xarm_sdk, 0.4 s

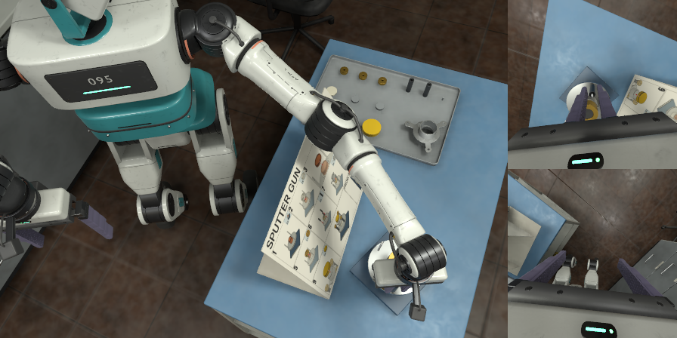R 433 -79 357, 0 0 -100, 0 -100 0, 128. L 553 553 102, 0 0 -100, -3 -100 0, 24. Base. Camera 726 337 1127, -44 -6 -89, 9 99 -12
right.set_servo_cartesian([433.2, -79.3, 357.5, -180.0, 0.0, 0.0])
right.set_gripper_position(850)
left.set_servo_cartesian([552.6, 553.1, 102.2, 179.8, -0.2, -1.9])
left.set_gripper_position(160)
base.move(0.0, 0.0, 0.0)

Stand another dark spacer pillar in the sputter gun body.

right.set_servo_cartesian([433.1, -79.3, 357.6, -180.0, 0.0, 0.0])
left.set_servo_cartesian([548.8, 555.3, 143.1, 179.8, -0.2, -1.1])
base.move(-0.1, 0.0, 0.0)
